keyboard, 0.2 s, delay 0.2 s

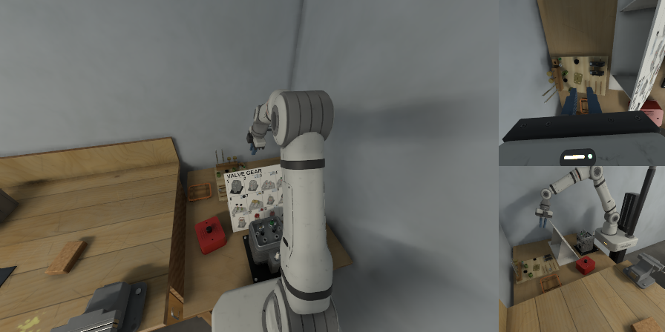R 18 481 699, -18 95 27, 27 31 -91, 18. Base. Camera 785, 0 64 77, 100 0 0

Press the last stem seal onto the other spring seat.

> a10 f35 w43 e14 j7
